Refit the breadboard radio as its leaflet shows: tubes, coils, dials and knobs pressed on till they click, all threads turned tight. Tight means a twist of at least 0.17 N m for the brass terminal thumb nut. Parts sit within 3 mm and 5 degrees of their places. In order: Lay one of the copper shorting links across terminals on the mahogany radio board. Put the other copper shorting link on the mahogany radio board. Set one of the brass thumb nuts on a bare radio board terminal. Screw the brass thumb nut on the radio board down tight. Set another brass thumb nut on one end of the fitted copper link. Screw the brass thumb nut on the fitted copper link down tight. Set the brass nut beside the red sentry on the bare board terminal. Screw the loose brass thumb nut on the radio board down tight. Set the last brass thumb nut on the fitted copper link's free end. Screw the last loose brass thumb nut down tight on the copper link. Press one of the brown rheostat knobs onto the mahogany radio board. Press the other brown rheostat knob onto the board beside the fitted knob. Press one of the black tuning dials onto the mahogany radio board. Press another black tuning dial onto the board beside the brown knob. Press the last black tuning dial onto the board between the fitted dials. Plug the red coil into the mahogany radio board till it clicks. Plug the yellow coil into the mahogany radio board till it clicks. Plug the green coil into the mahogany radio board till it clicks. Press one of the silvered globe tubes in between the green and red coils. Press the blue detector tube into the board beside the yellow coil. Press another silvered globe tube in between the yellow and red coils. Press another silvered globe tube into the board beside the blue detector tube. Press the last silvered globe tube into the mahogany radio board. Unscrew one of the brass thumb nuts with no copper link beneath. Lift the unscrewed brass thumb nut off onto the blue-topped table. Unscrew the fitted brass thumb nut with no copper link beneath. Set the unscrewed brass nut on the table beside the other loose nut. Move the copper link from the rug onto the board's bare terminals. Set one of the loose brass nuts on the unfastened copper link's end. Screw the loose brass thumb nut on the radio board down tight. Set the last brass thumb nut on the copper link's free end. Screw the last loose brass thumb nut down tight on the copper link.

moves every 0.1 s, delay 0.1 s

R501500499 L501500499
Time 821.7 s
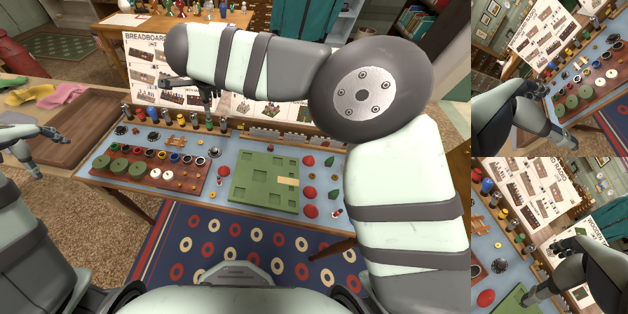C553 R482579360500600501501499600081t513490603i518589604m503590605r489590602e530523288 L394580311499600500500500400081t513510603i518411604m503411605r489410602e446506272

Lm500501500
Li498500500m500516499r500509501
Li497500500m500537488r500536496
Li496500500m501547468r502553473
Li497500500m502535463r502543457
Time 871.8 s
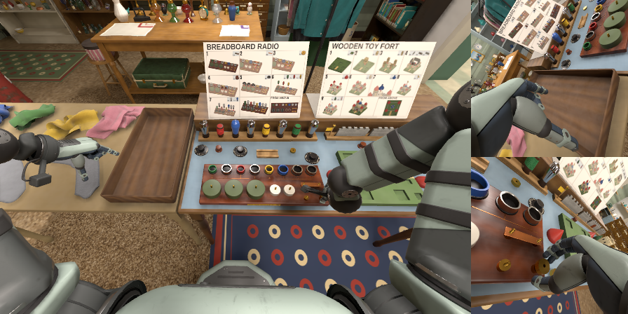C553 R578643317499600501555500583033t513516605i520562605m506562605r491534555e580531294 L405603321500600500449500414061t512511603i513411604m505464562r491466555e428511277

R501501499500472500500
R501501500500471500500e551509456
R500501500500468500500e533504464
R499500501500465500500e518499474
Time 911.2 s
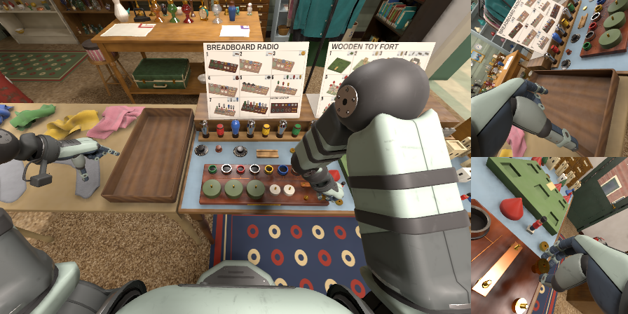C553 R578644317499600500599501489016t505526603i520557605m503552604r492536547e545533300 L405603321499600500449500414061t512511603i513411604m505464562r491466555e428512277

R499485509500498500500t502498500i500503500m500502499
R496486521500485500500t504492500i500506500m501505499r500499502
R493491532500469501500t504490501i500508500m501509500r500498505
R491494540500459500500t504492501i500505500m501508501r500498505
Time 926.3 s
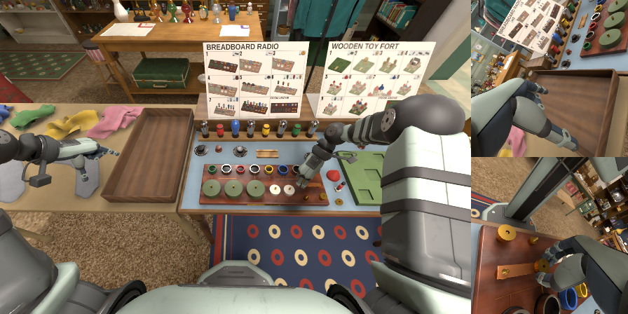C553 R564643331498600501420499440017t510524604i520555605m505553604r492534551e575547304 L405603321499600500449500414061t512511603i513411604m505464562r491466555e428511277

R501500499500554500500t505517495i498491497m500495498r500501498e527479478
R501500499500555500500
R500500499500554500500t505518494i498490497m500494498r500501499
R500500498501553500500r500501499
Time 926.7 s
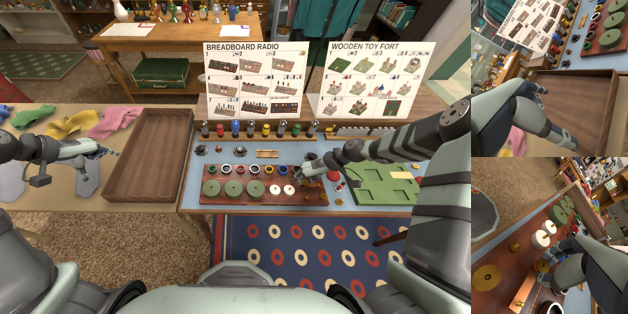C553 R564643332499600501401499516017t511525604i520555605m505553604r492535548e587539295 L405603321499600500449500414061t512511603i513411604m505464562r491466555e428511277

R500500498501553500500
R500500498500554500500
R499500498500554500500
R499500498500553500500e477488505
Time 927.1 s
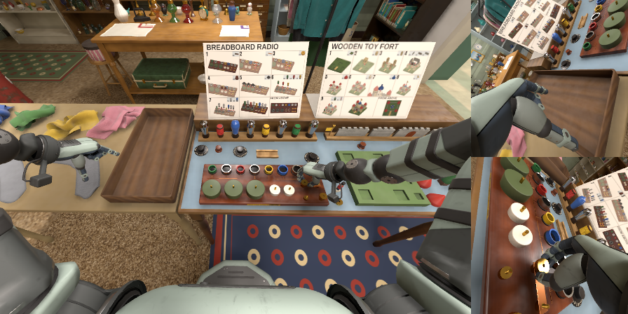C553 R564643331499600501441499581016t511525604i520555605m505552604r492536547e590532289 L405603321499600500449500414061t512511603i513411604m505464562r491466555e428512277

R499501498500547500500
R499501498500540500500
R499500499500537499500
R498500499500536499500
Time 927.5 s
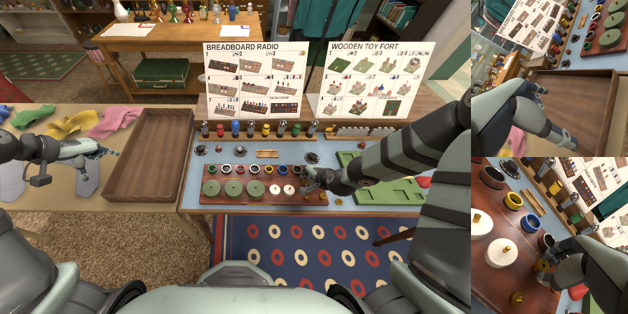C553 R564643331498600500505500600016t511525604i520555605m505553604r492536547e577528293 L405603321499600500449500414061t512511603i513411604m505464562r491466555e428512277

R498500499501536499500e446504511
R499500499501537499500
R499501500500543500500e461509507
R499501500500551500500
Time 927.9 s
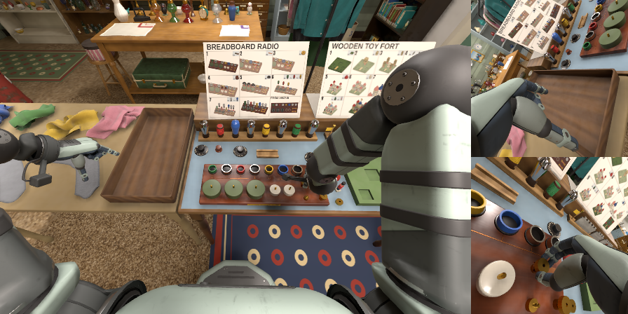C553 R564643330498600501555500584016t511525604i520555605m505553604r492536547e555529298 L405603321499600500449500414061t512511603i513411604m505464562r491466555e428511277

R499500500500554499500
R499500500500554499500t506517495i498489497r500501499
R499500500500554499500
R500501500500555500500
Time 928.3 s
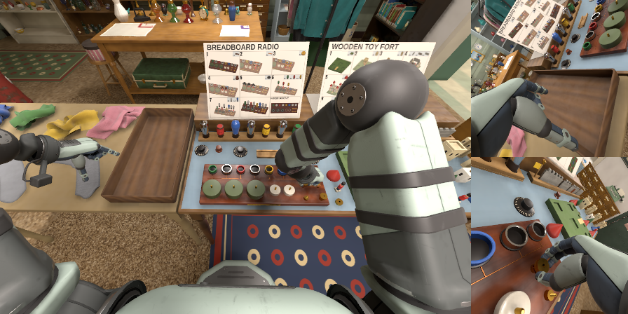C553 R564644330499600501599501514017t512525604i520555605m505552604r492536547e546536302 L405604321500600500449500414061t512511603i513411604m505464562r491466555e428512277

R500501501500555500500
R500501501500554500500
R500501501500554500500
R500501500500555500500
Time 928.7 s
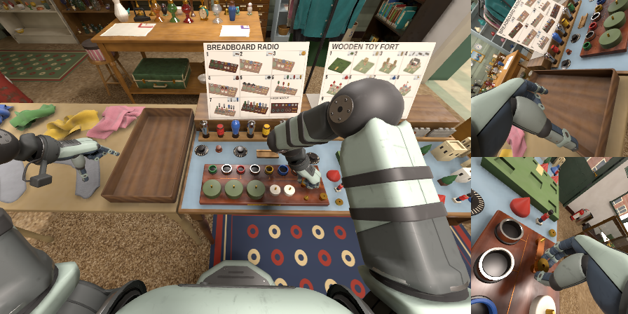C553 R564644330499600501585501448017t512524604i519555606m505552604r492537546e549543305 L405604321500600500449500414061t512511603i513411604m505464562r491466555e428512277

R500501500500555501500
R501501500500551501500
R501500500500533500500
R501500499500513500500
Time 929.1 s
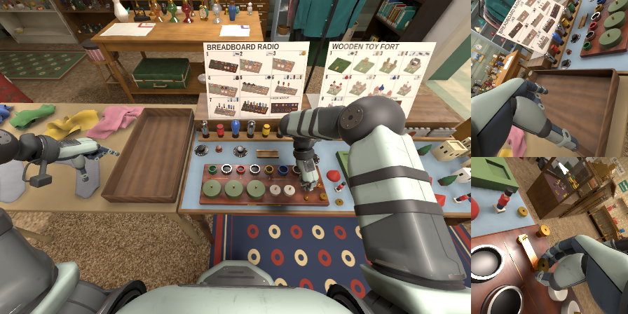C553 R564644331499600501524501403017t513524604i519555606m505552604r492536546e559552308 L405604321500600500449500414061t512511603i513411604m505464562r491466555e428511277

hold
hold
R501501499500499500500t503514496i499492497m500496498
R501500499500497500500t501505499i500497499m500499499
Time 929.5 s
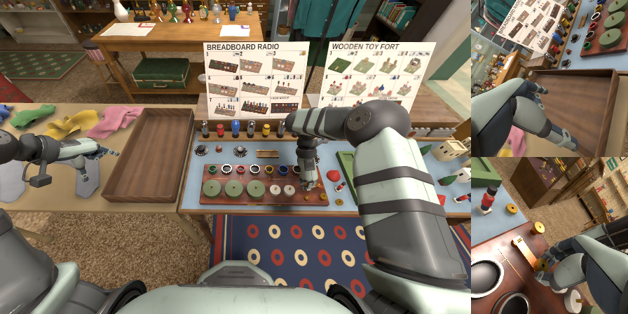C553 R564644331500600501513501401017t513524604i519555606m505552604r492536546e562553308 L405604321500600500449500414061t512511603i513411604m505464562r491466555e428511277

R501500499500493500500t500499500i500501500m500501500
R501500499500487500500
R501501499500472500500t500499500i500501500m500501500
R501501499500456500500i500501500m500501500
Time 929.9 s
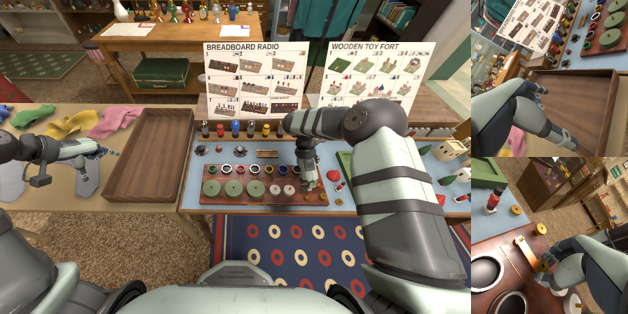C553 R564644331500600501523501403020t512522605i520557606m505554604r492536546e559552308 L405604321500600500449500414061t512511603i513411604m505464562r491466555e428511277

R501500498500448500500t500498500i500503500m500503500
R500500498500447500500t500494499i500506500m500507500r500499503e475474489
R501501499500447500500t500494500i500505500m500507501r500498505
R501501499500447500500t500496500r500498506
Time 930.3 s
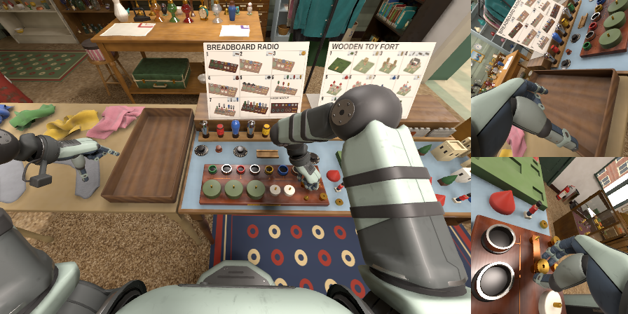C553 R564644330499600501580501440026t513520605i520560606m505557604r492536547e549544305 L405604321500600500449500414061t512511603i513411604m505464562r491466555e428511277

R501500499501447500500t500499500r500499505
R501500499501447500500r500499504
R501500500501447500500i500499500m501500500
R501501500501447500500
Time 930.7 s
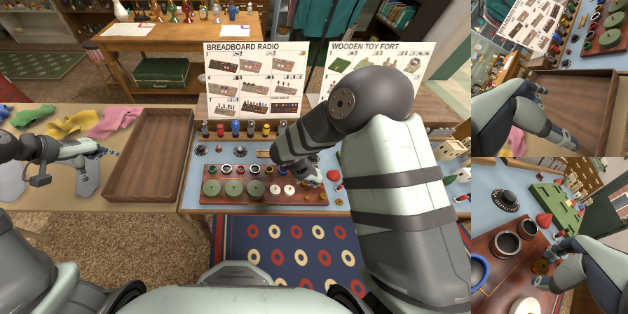C553 R564644330499600500599501514033t513516604i520563606m505562605r492534554e544535300 L405603321500600500449500414061t512511603i513411604m505464562r491466555e428511277

R501501500500447500500r500500501
R501501500500449500500
R501500501501454500500e538490494
R501500500501461500500
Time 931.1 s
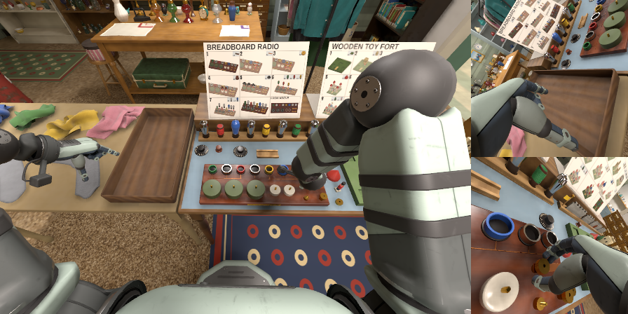C553 R564643330499600500561501579033t513517604i520562606m506562605r492534555e551529298 L405604321500600500449500414061t512511603i513411604m505464562r491466555e428511277

R501500500501464500500
R501501500500464500500
R501500501500464500500
R501500501500463500500
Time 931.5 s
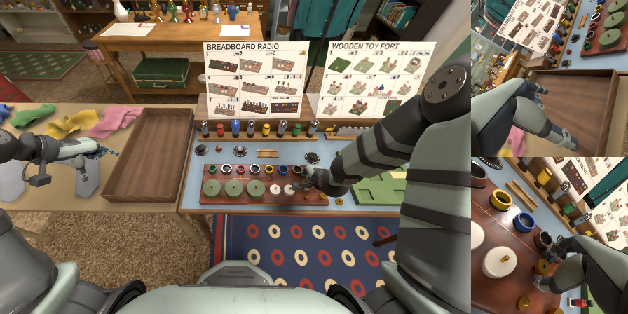C553 R564643331499600501511499599033t513517604i520562606m506562605r492534556e571527294 L405603321500600500449500414061t512511603i513411604m505464562r491466555e428511277

R500501500500457501500
R500501500500450501500
R500501501501446500500
R500501501501446500500
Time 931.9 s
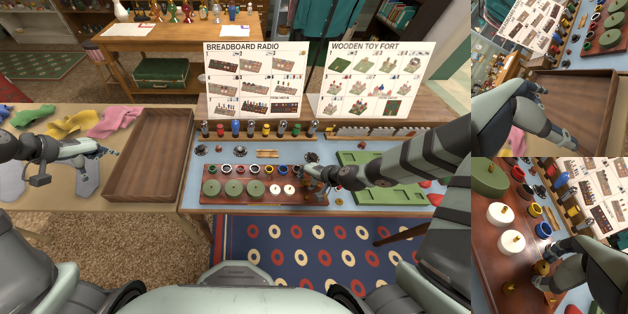C553 R564643331499600501452499588033t513517604i520562606m506562605r492534556e588531289 L405603321500600500449500414061t512511603i513411604m505464562r491466555e428511277

R499501500500446500500
R499501499500446500500
R499501499500446500500
R499501498500447499500
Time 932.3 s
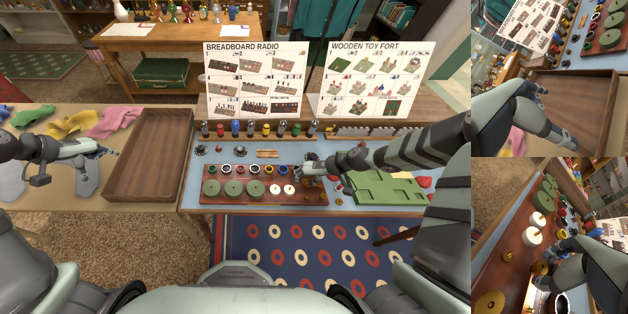C553 R564643332499600502404498528033t513517604i520562606m506562605r492534556e588537293 L405603321499600500449500414061t512511603i513411604m505464562r491466555e428511277

R499501498500448499500
R499501498499447500500
R499501498499447500500
R499501498500447499500
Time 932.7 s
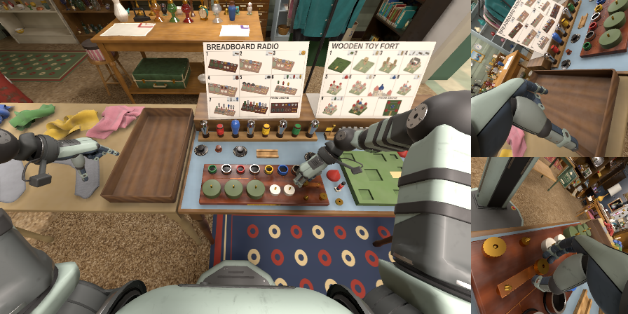C553 R564643331498600502412499453033t513517604i520562606m506562605r492534556e578545302 L405603321499600500449500414061t512511603i513411604m505464562r491466555e428511277

R500501498500448499500
R500500498500451499500
R500500499499469500500
R500500499500488500500
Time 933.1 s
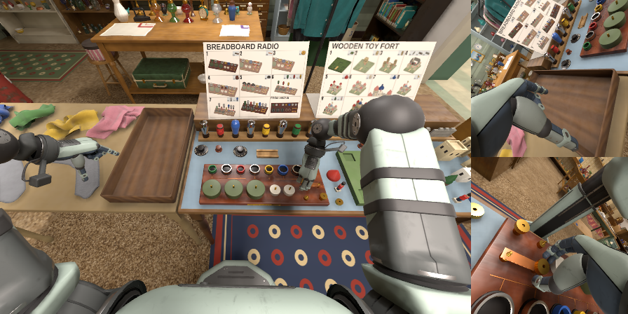C553 R564643331499600501469501405033t513517604i520562606m506562605r492534556e561550308 L405603321499600500449500414061t512511603i513411604m505464562r491466555e428511277

hold
R501501499
Rt500501500i500497500m500498500
R500501499500501500500t500505500i500494500m500494500
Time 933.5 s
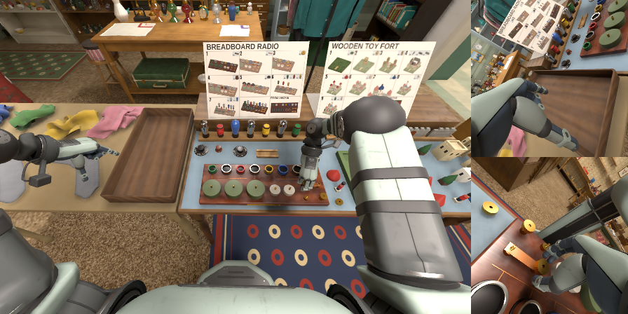C553 R564643331498600501479501402033t513517604i520562606m506562605r492534556e557551308 L405603321499600500449500414061t512511603i513411604m505464562r491466555e428511277

Rt500508500i500494500m500491500
R501500499500501500500t500510500i500494500m500494500
R501500499500501500500t500504500i500494500m500494500
Ri500496499m500498499
